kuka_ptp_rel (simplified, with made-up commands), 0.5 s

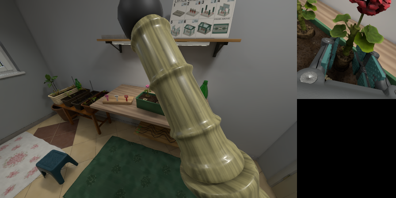R joints 139 -7 -31 122 -10 43 -149, 773 -513 144, 83 -38 -41, -41 -91 0, 36. Torso joints 526. Base. Head -28 31. Camera 129 -43 578, 76 -40 -52, -47 -88 0

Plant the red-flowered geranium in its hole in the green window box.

PTP_REL {A1 -2.25, A2 0.02, A3 -0.04, A4 -0.08, A5 0.98, A6 1.90, A7 0.17}
GRIP(33.1)
